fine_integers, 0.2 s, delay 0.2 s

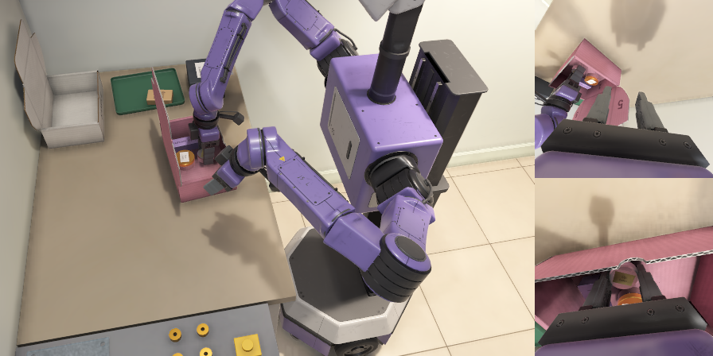R 468 -138 20, 7 0 -100, -13 99 -1, 46. L 462 102 183, 42 -36 -83, 67 74 1, 44. Base. Camera 526 818 1047, -16 -62 -77, -98 20 4
46838,-13807,2045,-2015,30682,-15,4576,46239,10249,18279,9288,24054,-2640,4406,0,0,0

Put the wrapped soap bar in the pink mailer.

46848,-13815,4750,-2012,30732,96,6076,46250,10235,18281,9289,24056,-2637,4406,-1,1,2
